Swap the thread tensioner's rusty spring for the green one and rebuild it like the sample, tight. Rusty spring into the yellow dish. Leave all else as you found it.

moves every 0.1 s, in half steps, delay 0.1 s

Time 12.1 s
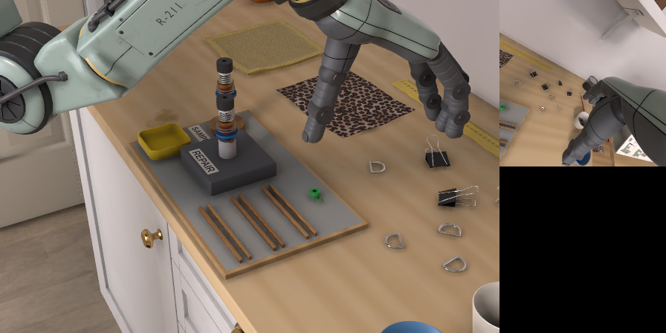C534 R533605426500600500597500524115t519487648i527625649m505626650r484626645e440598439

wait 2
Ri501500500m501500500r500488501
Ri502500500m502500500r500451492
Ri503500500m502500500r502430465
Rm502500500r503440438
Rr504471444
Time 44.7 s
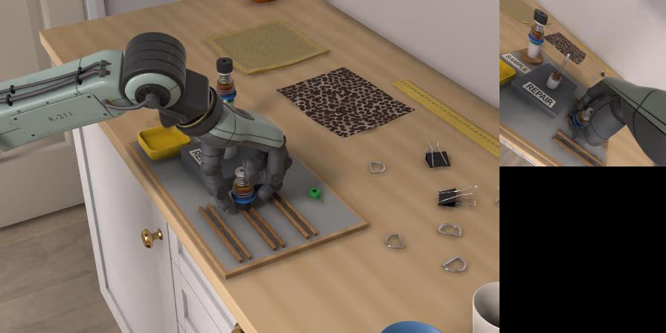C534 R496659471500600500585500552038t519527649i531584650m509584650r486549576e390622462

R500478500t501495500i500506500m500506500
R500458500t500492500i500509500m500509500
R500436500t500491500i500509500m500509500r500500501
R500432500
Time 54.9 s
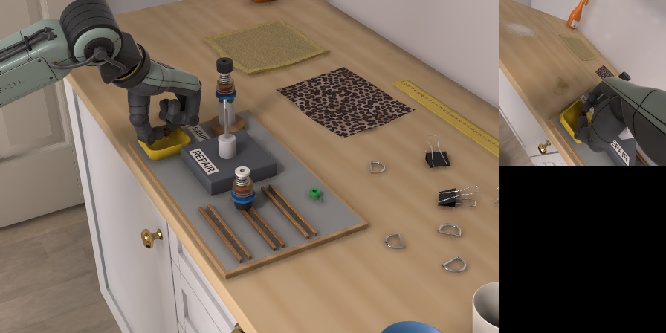C534 R465663512500600500567500574001t522543628i524573630m508554576r486552568e368622461

Rt500499500i500501500
hold
Rt500499500i500501500
Rt500499500i500501500
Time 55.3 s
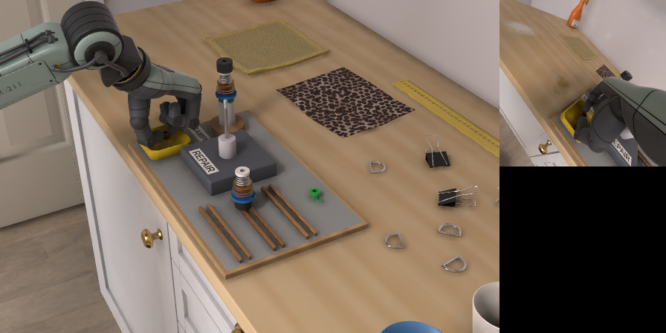C534 R465664512500600500567500574003t522542628i524575630m508554576r486552568e368622461

Rt500498500i500502500
hold
Rt500496500m500499504r500498504
Rm500499508r500497507
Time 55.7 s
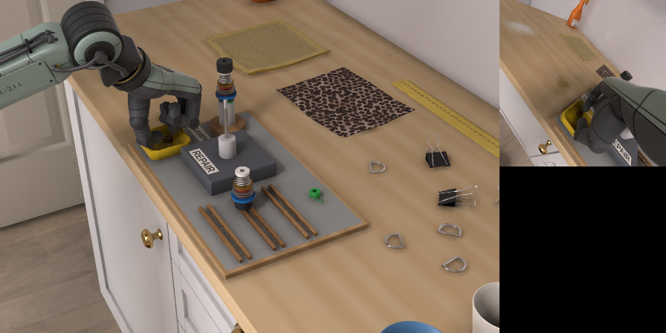C534 R465664512500600500567500574006t522540628i524577630m508554576r486552568e368622461

Rt500497501m500498509r500497508
Ri500500501m500500507r500499506
Rm500500506r500499505
Rt500499500
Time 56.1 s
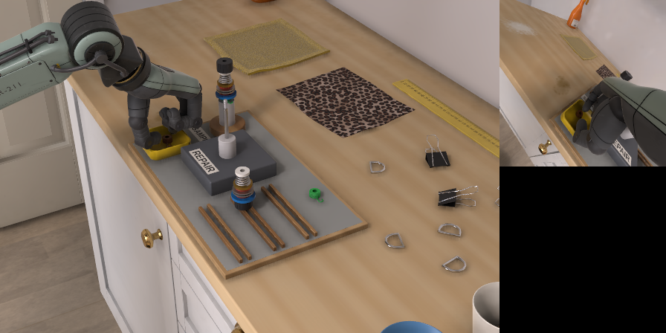C534 R465664512500600500567500574009t522537629i524577630m508552586r486549577e368622461

hold
R500498500t500498500i499501500
R500484500
R500464500
R500438500
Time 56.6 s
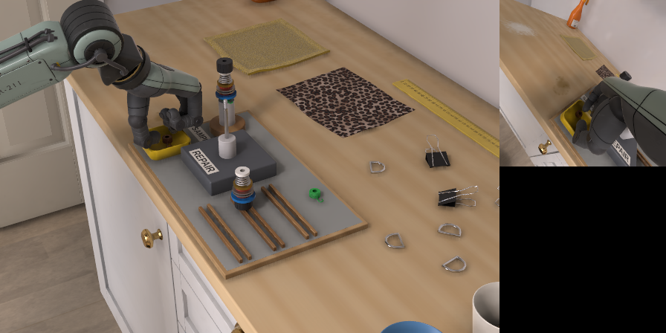C534 R465663512500600500567500574011t522535629i523577631m508552589r486548579e368622461

R502414499r500500501
R509402495
R521406487
R546426474499502503500
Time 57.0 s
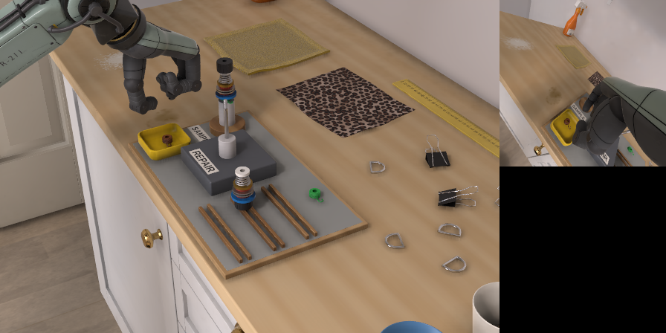C534 R466645512501600500567499574011t522535629i523578631m508552589r486548580e374623463

R569448460
R583472451501502502500
R588490449500504500500
R588498447
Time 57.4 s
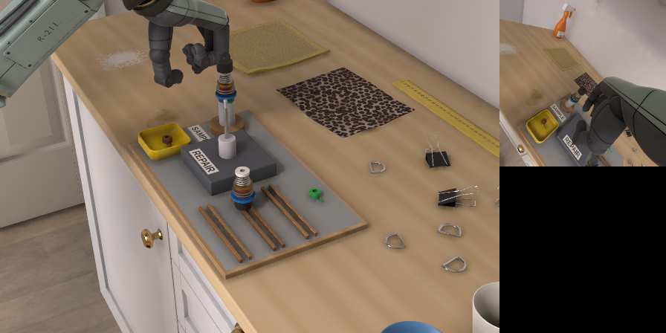C534 R479633504500600500568500573011t522535629i523578631m508552589r486548580e391622466

R588500447499504498500
R588500447
R588500447497504499500
R588502449
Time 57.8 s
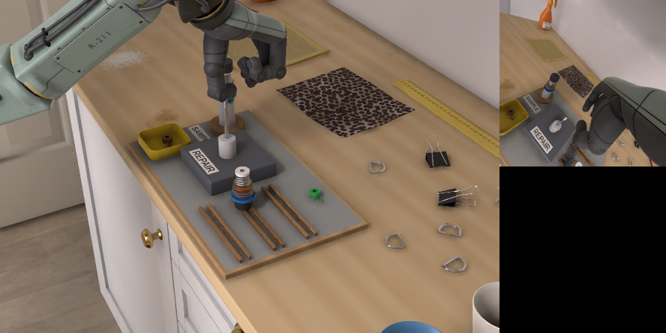C534 R499633492500600501570500571011t522535629i523578631m508552589r486548580e407618464

R586510449499504498500
R576534455
R561558462499502498500
R535578478499502498500
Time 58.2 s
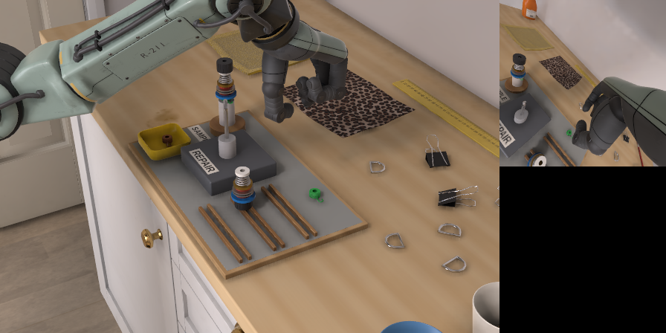C534 R518637481499600500572500570011t522535629i523578631m508552589r486548580e421613461

R514586493
R503572501
R499544503
R497522503
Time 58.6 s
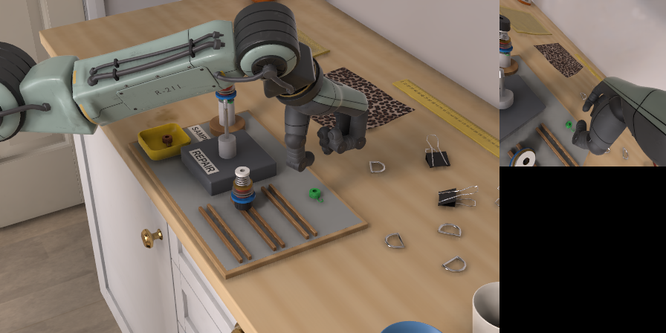C534 R523653478499600500572500569011t522535629i523578631m508552589r486548580e421613460

R496510501
R498504501
hold
hold
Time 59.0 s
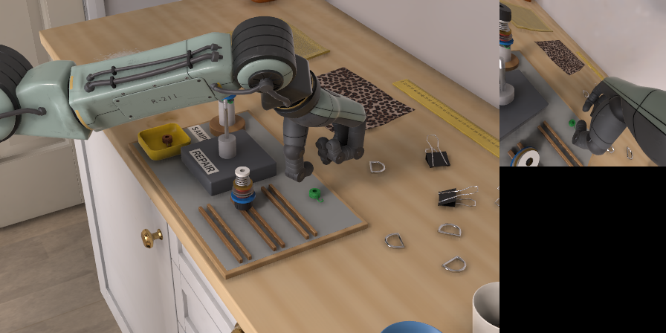C534 R523656478500600500572500569011t522535629i523578631m508552589r486548580e420613460

R500512500
R500526500
R500538500
R500542500
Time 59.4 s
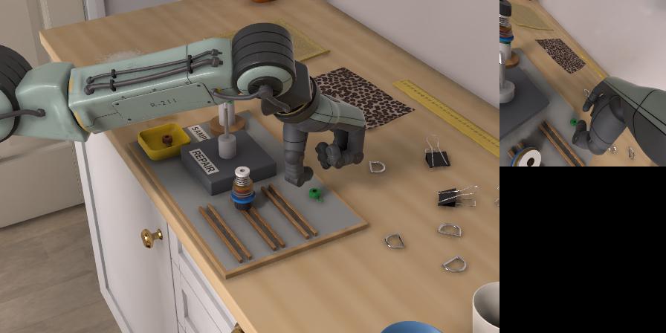C534 R523659478500600500572500569011t522535629i523578631m508552589r486548580e419614460

R498538501
R500528500
R500518500
R500512500
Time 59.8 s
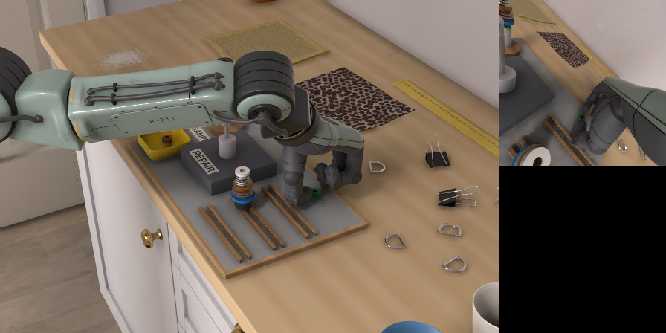C534 R523667478500600500572500569011t522535629i523578631m508552589r486548580e419614460

hold
Ri500501500
Rt500502500i500499500
Rt500505500i500496501
hold
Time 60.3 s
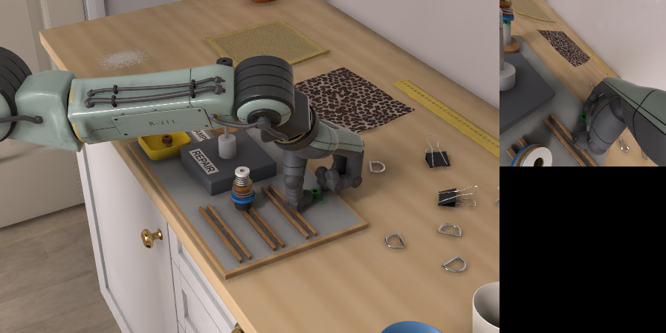C534 R523668478500600500572500569011t522535629i523578630m508552589r486548580e419614460

Ri500495500
Rt500502500i500495500
Ri501495500
Rt500501500i500495500
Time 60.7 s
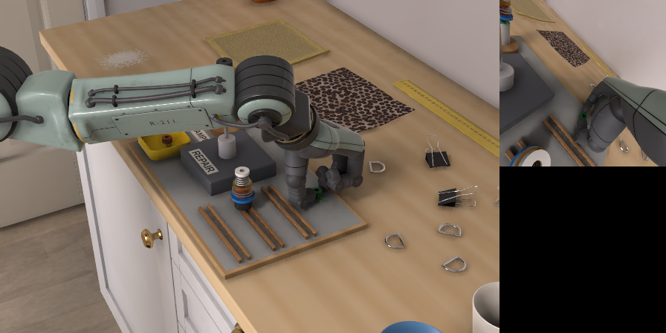C534 R523668478500600500572500569004t522539629i524573630m508552589r486548580e419614460

Rt500498500i500499500
Rt500500499i500498499m500500498r500501498
Rm500500496r500500496
Rt501503498i501497499
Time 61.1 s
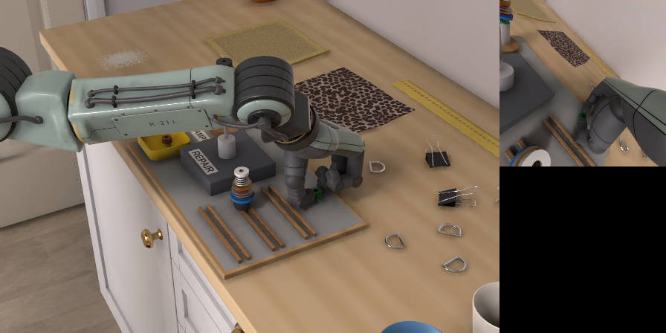C534 R523668478500600500572500569004t522539629i524571630m508552588r486549579e419614460

Rm500500496r500500496
Rm500500496r500500497
Rt500502500i500498500r500500497
Rm500501497r500501497
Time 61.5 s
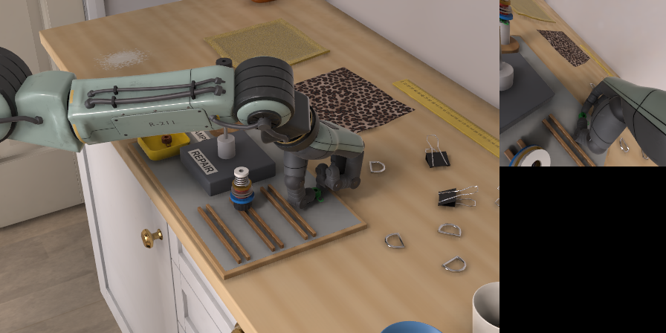C534 R523668478500600500572500569003t523540628i525571630m508552583r486548574e419614460

hold
R497496499i500497500
R497490499
R500482500
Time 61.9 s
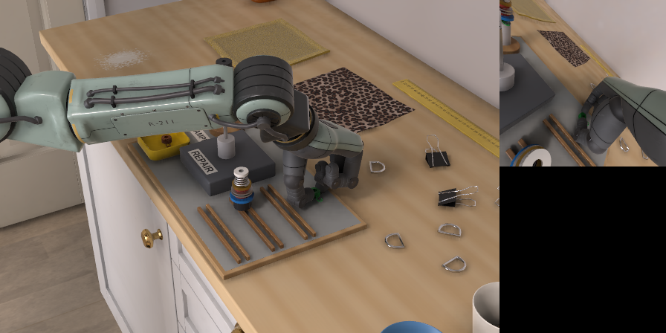C534 R523668478500600500572500569003t522540628i524570631m508553581r486549572e418614460

R500474500t500504499r500501499
R500456500
R500438500
R502418499
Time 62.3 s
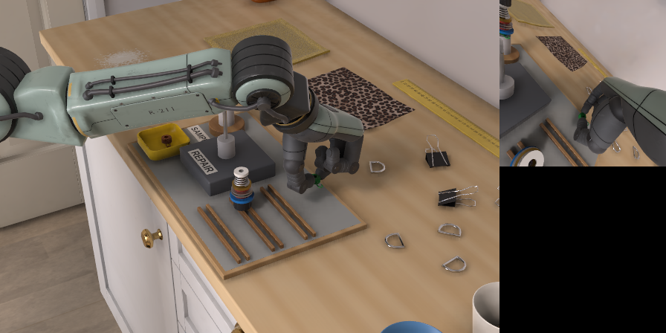C534 R523660478500600500572500569003t522540629i524570631m508553581r486550571e419614460

R499404503
R484402510
R469412519501498502500
R444440534501494502500
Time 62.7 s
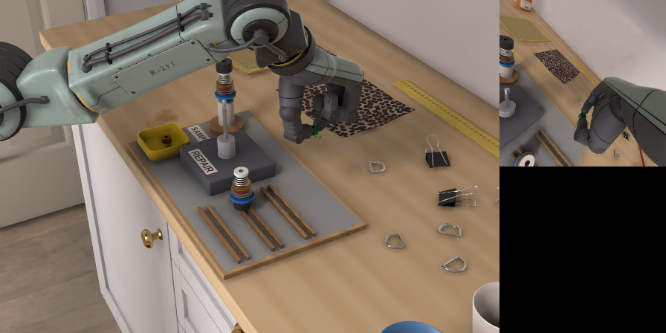C534 R520639479501600500572499569003t522540629i524570631m508553581r486550571e421613460

R421470546501492502500
R410490552501494502500
R411498554501494502500
R421504548501492502500
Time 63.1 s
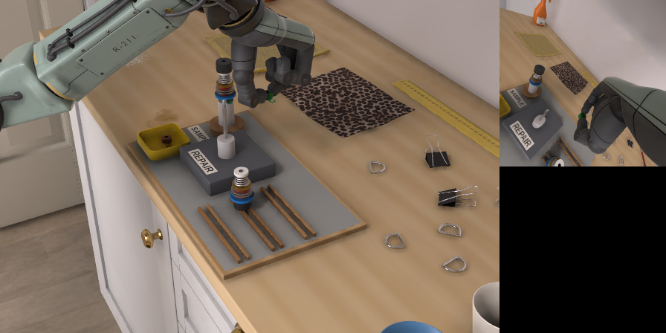C534 R503633489501600500569499572003t522540629i524570631m508553581r486550571e412617463

R436506536
R461512522501496502500
R480516511
R493514504
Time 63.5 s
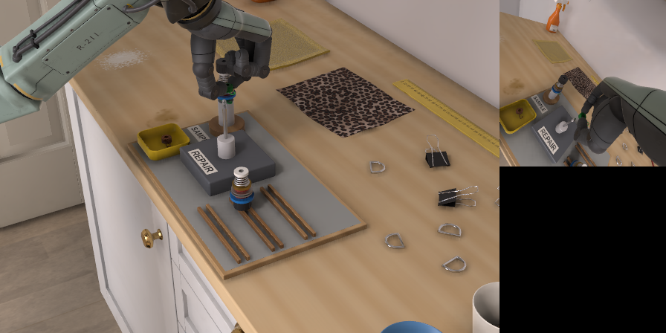C534 R491634496501600500566500575003t522540629i524570631m508553581r486550571e401620465

R499508503501500502500
Rt501502499i501496498
hold
hold
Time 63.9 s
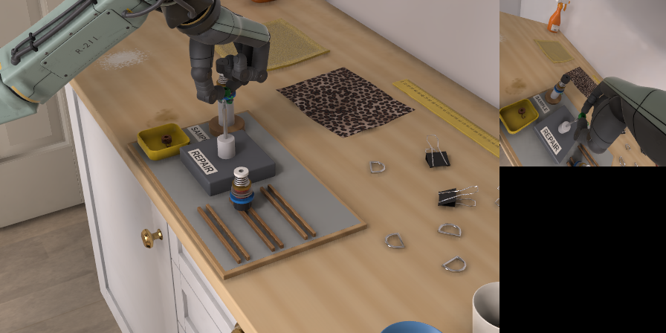C534 R491636496500600500566500575003t522540629i524570631m508553581r486550571e400620465

R498506501
R497510499
R497512499
R498510501
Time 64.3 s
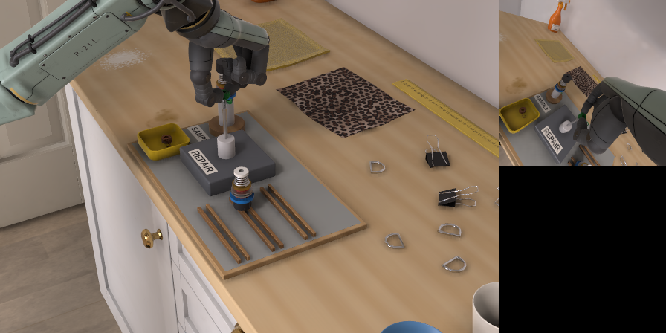C534 R491637496500600500566500575003t522539629i525570630m508553581r486550571e399620465

R498508501
R500506500
hold
hold
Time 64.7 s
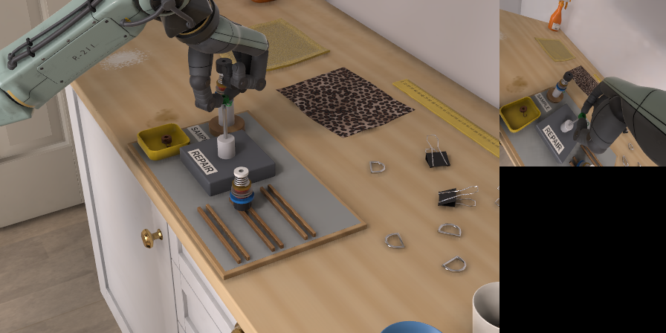C534 R490639496500600500566500575003t522539629i525570630m508553581r486550571e398621465

hold
R500506500
R500512500
R500522500
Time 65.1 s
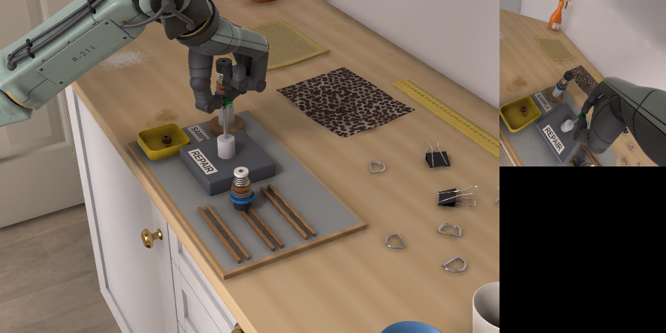C534 R490640496500600500566500575003t522539629i525570630m508553581r486550571e398621465

R500532500
R500540500
R500544500
R498540501
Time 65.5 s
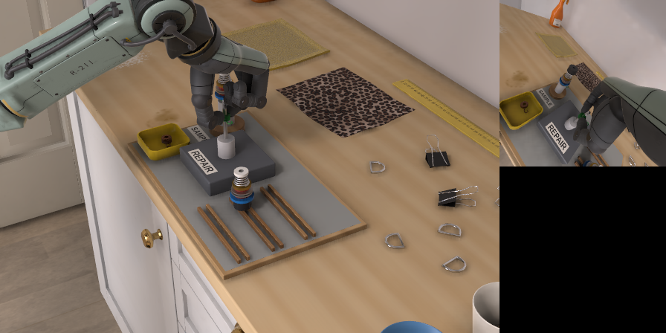C534 R491648496499600500566500575003t522539629i525570630m508553581r486550571e395621465

R500532500
R500522500
R500514500
R500506500
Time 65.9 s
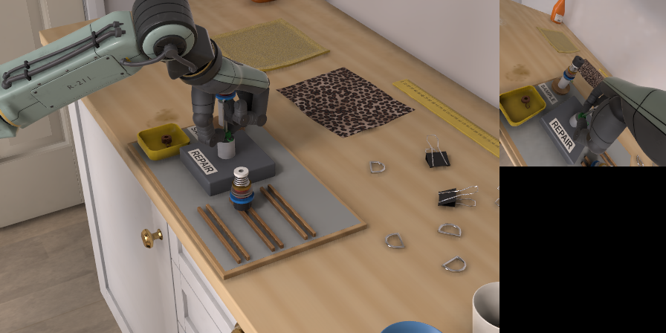C534 R491654496500600500566500575003t522539629i525570630m508553581r486550571e393622465

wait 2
Rt500502500i500499500
Rt500501500i500499500
Rt500499500i500501500
hold
Rt500499500i500501500
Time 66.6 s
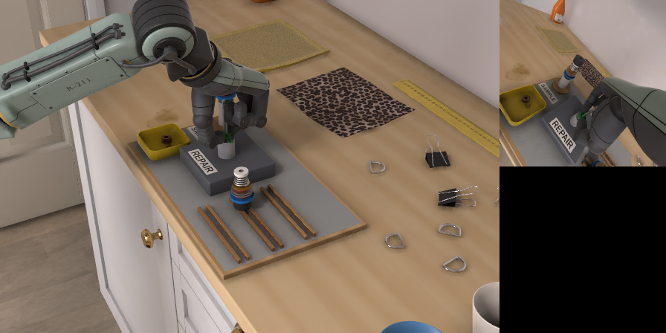C534 R491654496500600500566500575004t522539629i524570631m508553581r486550571e392622465

Rt500498500i500502500
Rt500495500i499505500
hold
Rt500499500i499504500m500500503r500499503
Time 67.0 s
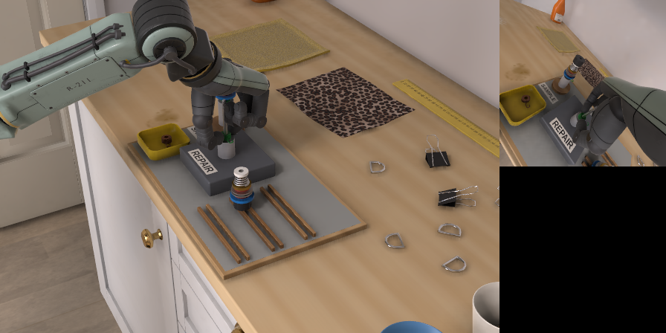C534 R491654496500600500566500575010t522535629i524574631m508553581r486550571e392622465

Rm500499506r500498505
R500492500t500498500i499504500m500500506r500499506
R500478500t500494501i499507500m500500505r500499505
R500458500t500491501i499510500m500500503r500500504
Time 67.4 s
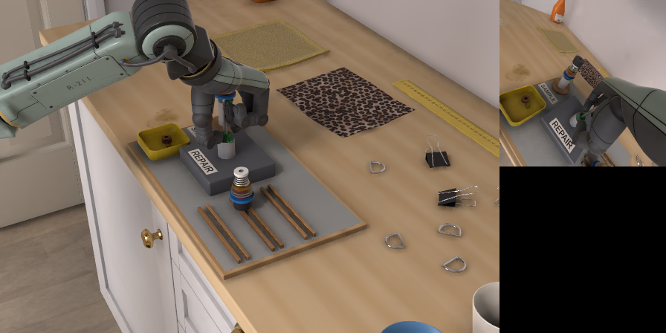C534 R491653496500600500566500575013t522534629i523578631m508553586r486549576e392622465

R500440500t500489502i499511501
R500428500i499508501m500500501
R500424500t499496500
R500436500
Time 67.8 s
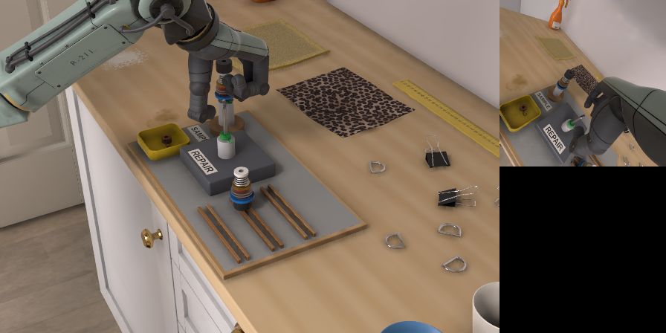C534 R490639496500600500566500575030t522522631i522590632m508552589r486549579e397621465

R500452500
R500470500
hold
R500498500
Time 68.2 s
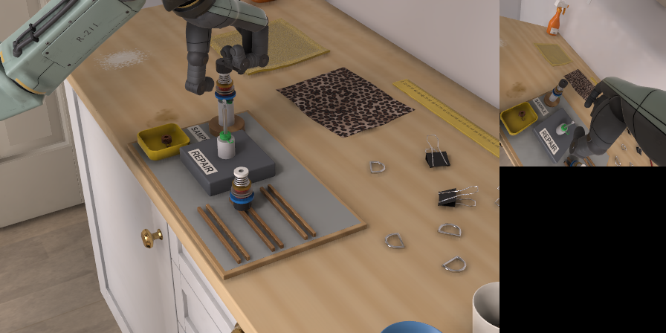C534 R491630496500600500566500575031t521522630i522591632m508553589r486549579e402620465

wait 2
Rt500499501i500501502m499500501
Rt501494509i500509511m499501514
Rt502482517i502521517m498517541
Rt500472516i504529514m499543555
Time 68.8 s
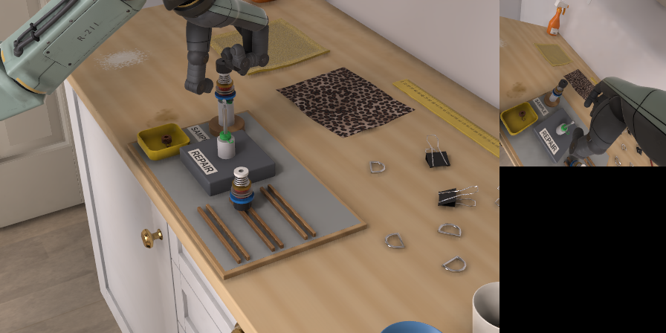C534 R490630496500600500566500575037t522519636i521597639m507552598r486549579e403620465

Rt501472508i508522506m501567544
Rt498484501m502551519
Rt498493499i505504500m502533503
Rt497497499m501513499
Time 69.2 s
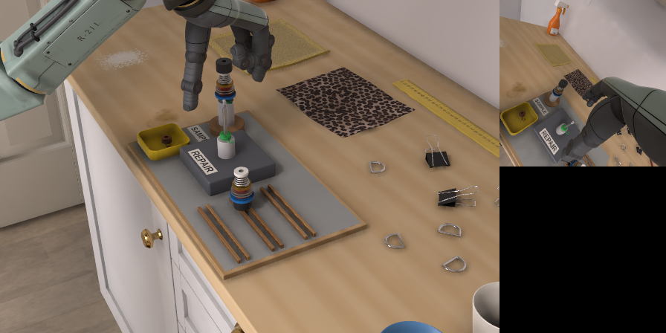C534 R490630496500600500566500575112t522489648i529624649m508616650r486549579e403620465

Rm500507500
hold
R501500497t500507501i500498500m500496500
R504500486t500510501i500495500m500492500
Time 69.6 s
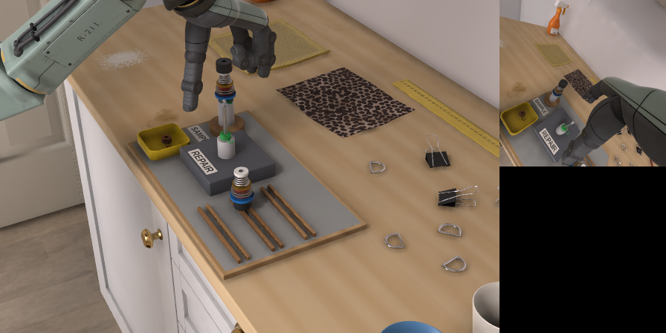C534 R490630496500600500566500575115t520487647i530624650m508625650r486549579e403620465

R506500473500502500500t500512501i500493500m500489500
R506502462t500511500i501494499m500489500
R507502458500502500500t500511500i501495498m500489500
R509502457500504500500t500511500i500494499m500489500
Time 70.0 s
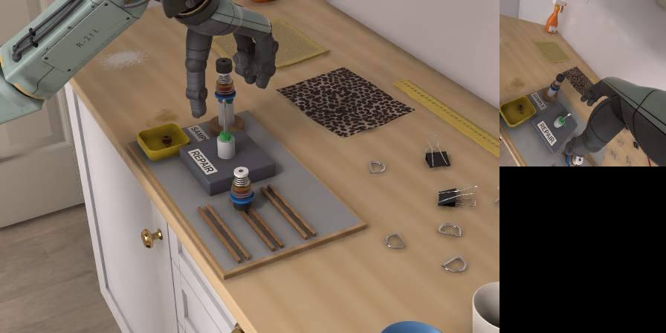C534 R492630490500600500567500574092t520502649i531614651m508612650r486549579e403620464

R509502457t500511500i500492500m500489500
R509502457498502501500t500511500i500490500m500489500
R509502459498502501500t500511500i500489500m500489500
R509506459500502500500t500509500i500489500m500489500
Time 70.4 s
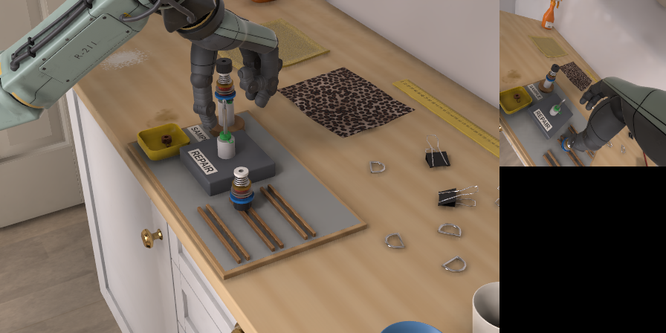C534 R494631480500600500569500573067t520515649i531603650m508599650r486549579e404619461

R508514461500502500500t500502500i500489500m500495500
R505524466t500501500i500495500m500496500
R502532476499502498500t500502500i500495500m500499500
R502540487t500501500i500499500
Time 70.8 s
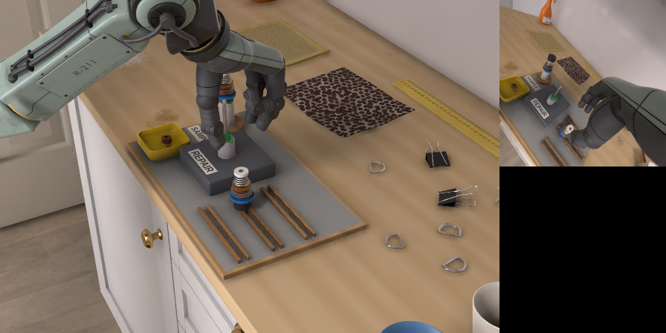C534 R495635472500600500570500572052t520520649i531593650m508590650r486549579e404619459

R501540496t500499500
R499534498t500499500i500499500
R500524500t500504500i500497500m500498500r500500499
R500514500t500502500i500498500m500500501r500500501
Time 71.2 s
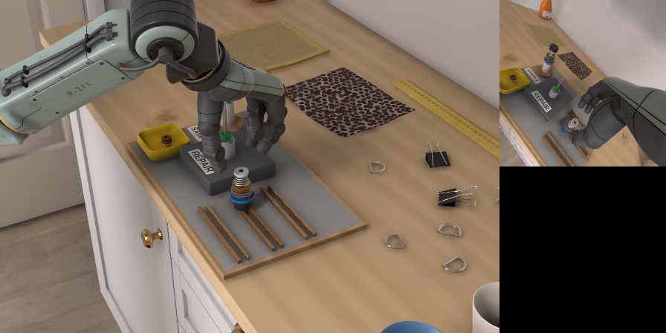C534 R495643471500600500570500571051t520520649i531591650m508590650r486549579e401620459

Ri500500499m500501500
R500500500i500501500m500501500
hold
hold
R500510500t500502500i500498500m500498500
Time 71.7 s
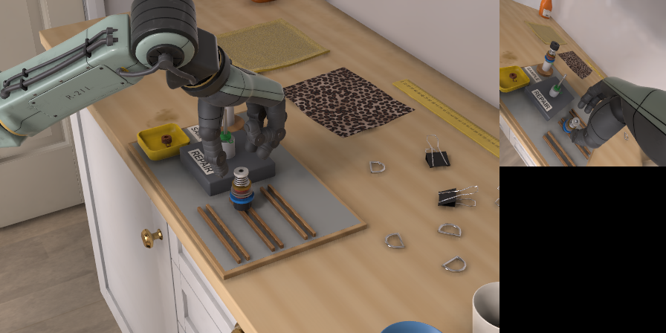C534 R495644471500600500570500571049t520522649i531590650m508590650r486549580e400620459

R500522500t500501500i500499500m500499500
R500534500t500505500i500498500m500498500r500500499
R500542500t499501500
R500546500
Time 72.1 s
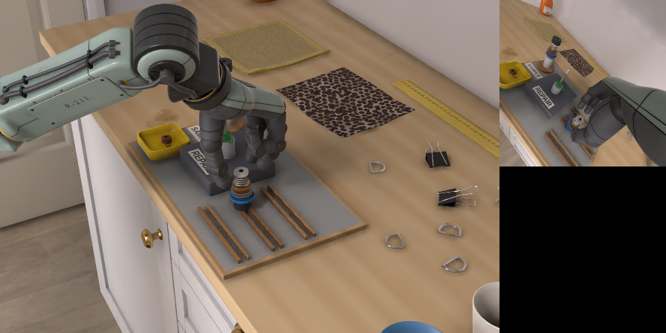C534 R496650471500600500570500571044t520525649i531588650m508588650r486549580e398621460

R502544499t500504499i500497499m500497499r500500499
R500534500t500501500i500499500m500499500r500500501
R499526498t500502500
R499514498t500504499i500498500m500498500r500500499
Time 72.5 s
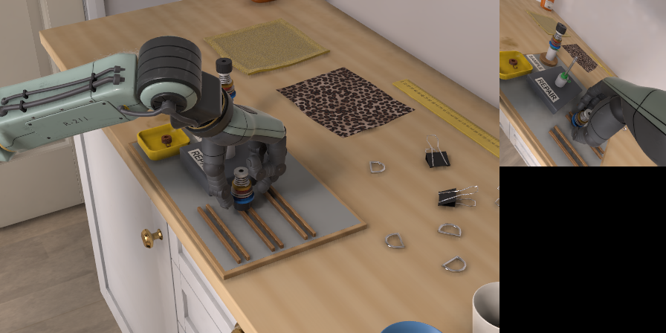C534 R496658471500600500570500571041t520527648i531587650m508586649r486549579e396621460

Rt500499500i500501500m500500501r500499500
Rt500499500i500499500m500499500
Rt500501501i500498500m500498500r500500501
Rt500506500i500493500m500494499
Rt500509500i500491500m500491500
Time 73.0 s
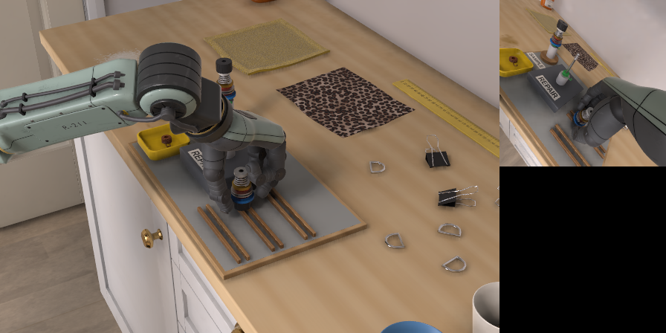C534 R496660470500600500570500571039t519527648i531586650m508585650r486548580e395621460

Rt500509500i500490500m500490500
Rt500502500i500500499m500500499r500500499
Rt501506498i499500499m500501499r500500497
Rt501509497i499499499m500500499r500500496
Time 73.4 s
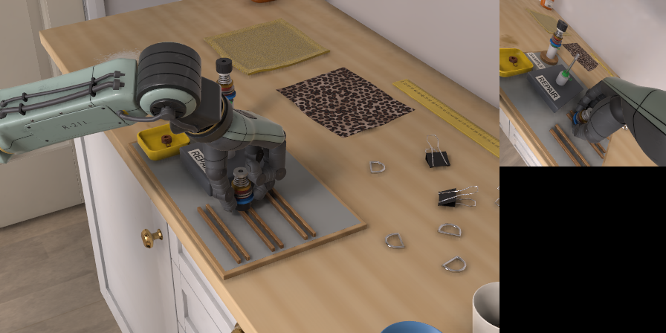C534 R496659470500600500570500571026t519533649i531579650m508577650r486548580e395621460

Ri499496499m500498499
Ri499493499m500496499r500500497
Rm500495499r500500497
Rm500496499r500500497
